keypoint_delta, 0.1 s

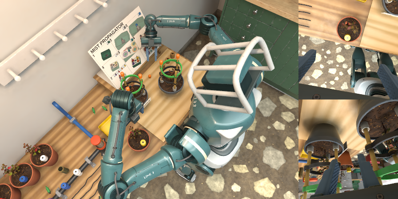R -56 1013 749, -2 76 -64, 100 4 2, 34. L -131 835 306, 0 100 0, 64 0 77, 110. Base. Camera 1258, -6 90 43, 100 7 0

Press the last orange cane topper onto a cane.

R494522488502522529502522533 L500500500
